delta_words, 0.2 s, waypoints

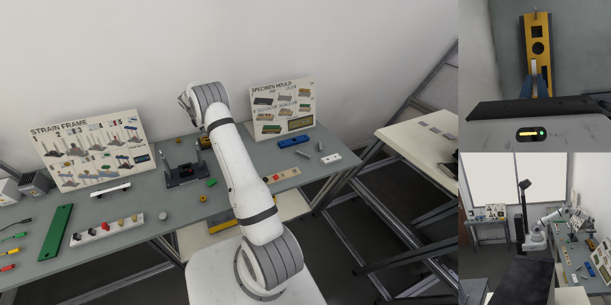R -111 653 742, 36 93 10, 32 -2 -95, 9. Base. Camera 734, 0 75 67, 100 0 0

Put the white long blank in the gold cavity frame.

R right 2 down 13 away 1 tipaway 0 close 2 B500500500
